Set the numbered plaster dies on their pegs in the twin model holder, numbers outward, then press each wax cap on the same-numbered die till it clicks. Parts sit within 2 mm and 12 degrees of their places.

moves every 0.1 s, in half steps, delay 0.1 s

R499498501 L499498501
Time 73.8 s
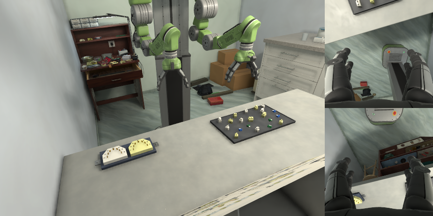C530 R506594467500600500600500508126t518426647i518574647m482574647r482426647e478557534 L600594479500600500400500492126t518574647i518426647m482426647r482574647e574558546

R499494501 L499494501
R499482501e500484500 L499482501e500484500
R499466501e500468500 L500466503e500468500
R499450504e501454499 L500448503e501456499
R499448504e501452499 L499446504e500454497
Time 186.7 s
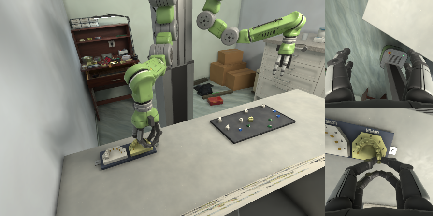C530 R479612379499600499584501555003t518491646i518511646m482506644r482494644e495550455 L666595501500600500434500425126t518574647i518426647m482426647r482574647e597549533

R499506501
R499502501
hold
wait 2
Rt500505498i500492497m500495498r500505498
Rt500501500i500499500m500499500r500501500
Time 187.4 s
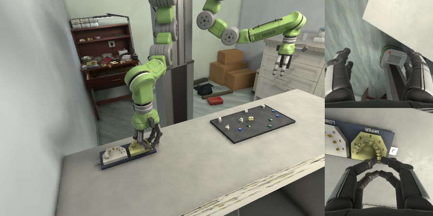C530 R479613379499600499584501555003t518491646i518511646m482506644r482494644e495551455 L666595501500600500434500425126t518574647i518426647m482426647r482574647e597549533

Rt500499500i500501500m500501500r500499500
Rt500498500i500502500m500502500r500498500
Rt500498500i500502500m500502500r500498500
Rt500497500i500503500m500503500r500497500
Rt500497500i500503500r500497500
Rt500496500m500505501r500495501
Rt500497500m500505502r500494502
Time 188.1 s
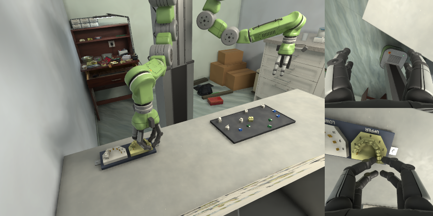C530 R479613379499600499584501555012t518487646i518515646m482510644r482491644e495551455 L666595501500600500434500425126t518574647i518426647m482426647r482574647e597549533

Ri500501500m500505502
Rt500499500m500504501r500496501
Rm500503501
Rt500499500
hold
hold
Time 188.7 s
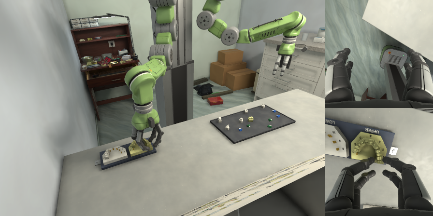C530 R479613379499600499584501555017t518483646i518516646m482517647r482484646e495551455 L666595501500600500434500425126t518574647i518426647m482426647r482574647e597549533

R500482503
R503464503500498500500
R511456505500494500500
R527458512500488500500
R561466523500470500500
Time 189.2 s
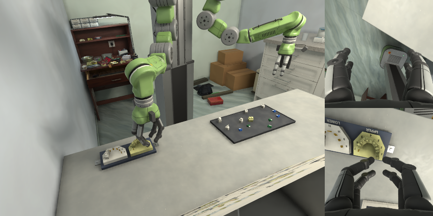C530 R481607379499600499582501557017t518483646i518516646m482517647r482484646e496549456 L665595501500600500434500425126t518574647i518426647m482426647r482574647e597549533

R593476533501450499500
R616486541501436499500
R624490544500430500500
R627494547500428500500
R626498545501430499500
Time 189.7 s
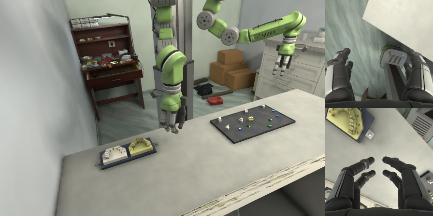C530 R507602389499600498545502589017t518483646i518516646m482517647r482484646e502548465 L666595502500600500434500425126t518574647i518426647m482426647r482574647e597549533

R627500547501430499500
R627502544501430499500
R627504544501428499500
R627506544501428499500
R624512544501430499500
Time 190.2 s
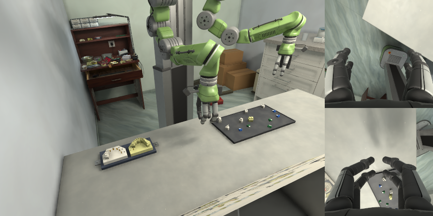C530 R536602399499600499490501599017t518483646i518516646m482517647r482484646e507548470 L666595502500600500434500425126t518574647i518426647m482426647r482574647e597549533

R618518541501436499500
R597526535503446497500
R570532525501458499500
R539532515500474497500
R516526507500488497500
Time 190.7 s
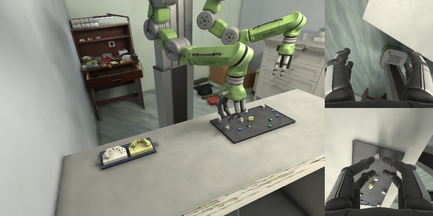C530 R564609409498600500439499580017t518483646i518516646m482517647r482484646e514548468 L666595502500600500434500425126t518574647i518426647m482426647r482574647e597549533

R504514501500496497500
hold
hold
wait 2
R497510500
R496520502
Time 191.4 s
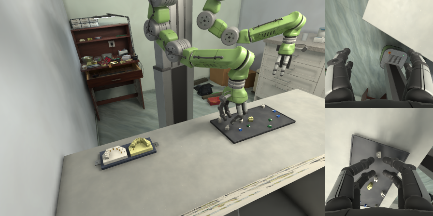C530 R566611409500600500437500578017t518483646i518516646m482517647r482484646e515550468 L666595502500600500434500425126t518574647i518426647m482426647r482574647e597549533

R496524502
R497522500
R499522501
R499518501
R499514501
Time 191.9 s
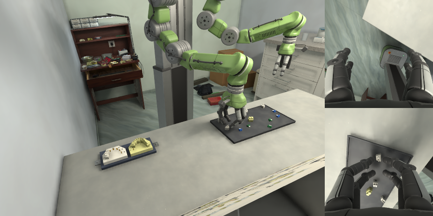C530 R566617409500600500437500578017t518483646i518516646m482517647r482484646e515552468 L666595502500600500434500425126t518574647i518426647m482426647r482574647e597549533

R497510500
hold
hold
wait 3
Rt500504500i500496500m500495500r500504500
hold
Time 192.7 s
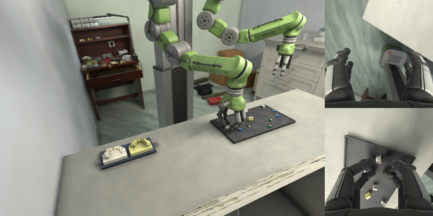C530 R565619409500600500437500578017t518483646i518516646m482517647r482484646e515553468 L666595502500600500434500425126t518574647i518426647m482426647r482574647e597549533

Rt500504500m500495500
Rt500504500i500496500m500496500r500504500
Rt500502499i500497499m500497498r500502499
Rt500506498i500491497m500491496r500508497
Rt500509495i500485493m500486493r500513494
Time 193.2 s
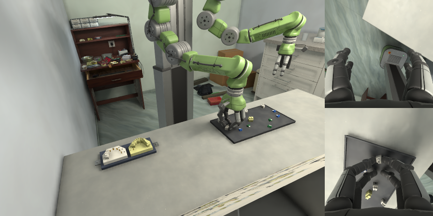C530 R565619409500600500437500578010t518487647i518513647m482511646r482489646e515552468 L666595502500600500434500425126t518574647i518426647m482426647r482574647e597549533

Rt500510495i500485493m500487494r500512494
R499496501t500511495i500484493m500489495r500511495
R499492501i500485494
R499488501r500510496
R499486501
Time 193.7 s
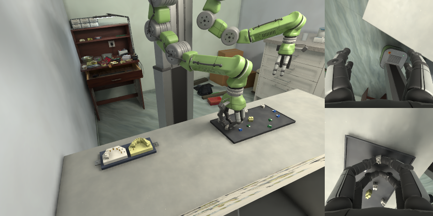C530 R565619409500600500437500578007t518488646i518511646m482505644r482493644e515552468 L666595502500600500434500425126t518574647i518426647m482426647r482574647e597549533

R499488501
R499492501
hold
hold
R497500500
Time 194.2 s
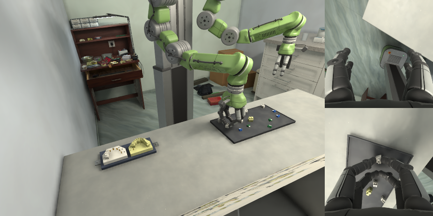C530 R566617409500600500437500578007t518488646i518511646m482505644r482493644e515552468 L666595502500600500434500425126t518574647i518426647m482426647r482574647e597549533

hold
hold
R497500500
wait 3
R499480501
R494462500
R479448496500498500500
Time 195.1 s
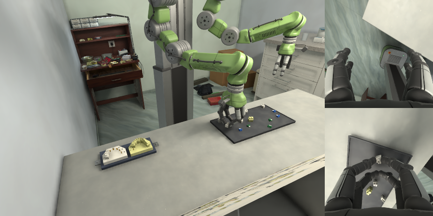C530 R565614409500600500437500578007t518488646i518511646m482505644r482493644e515551468 L666595502500600500434500425126t518574647i518426647m482426647r482574647e597549533

R457448493500494500500
R423456485500490500500
R392468477501488501500
R373478473501488501500
R368486473501490501500
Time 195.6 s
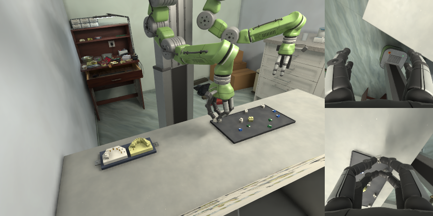C530 R548604405500600500432500573005t518489645i518510646m482505644r482493644e509547471 L666595502500600500434500425126t518574647i518426647m482426647r482574647e597549533

R366492472501492501500
R366494472500492503500e482500505
R366496472500492503500e484506496
R366498472500492503500
R366498472500492503500
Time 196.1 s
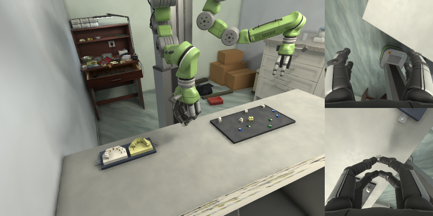C530 R514602397500600501426500568005t518489645i518510646m482505644r482493644e503546473 L666595502500600500434500425126t518574647i518426647m482426647r482574647e597550533

R366500472500492503500
R365500471499490501500
R365502471499488501500
R365502471500486503500
R366504472500484503500
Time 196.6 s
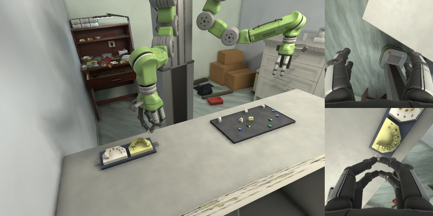C530 R480602390500600501420500561005t518489645i518510646m482505644r482493644e498544465 L666595502500600500434500425126t518574647i518426647m482426647r482574647e597550533

R369506472500482503500
R373508473497480503500
R389510477497482503500
R413516484499486501500t500509497i500485493
R445518489500492503500
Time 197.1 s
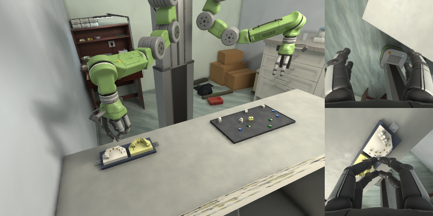C530 R449604383499600501412499548005t518489645i518510646m482505644r482493644e486541452 L665595501500600500434500425126t518574647i518426647m482426647r482574647e597550533

R470518494
R490510499
R499502501
R500498503
hold
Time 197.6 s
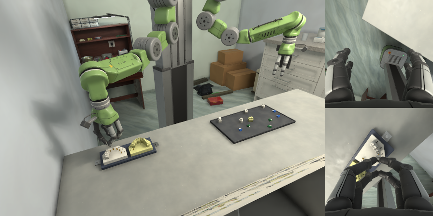C530 R443608381498600501411498546005t518489646i518510646m482505644r482493644e481541448 L665595501500600500434500425126t518574647i518426647m482426647r482574647e597550533

hold
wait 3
R503498503
hold
hold
hold
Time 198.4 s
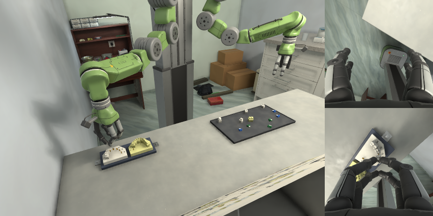C530 R443608381498600501411498546005t518489646i518510646m482505644r482493644e482541448 L665595501500600500434500425126t518574647i518426647m482426647r482574647e597550533

R499502504497500494500
R499508504494500492500
R499514504494500492500
R500516503
R499514501
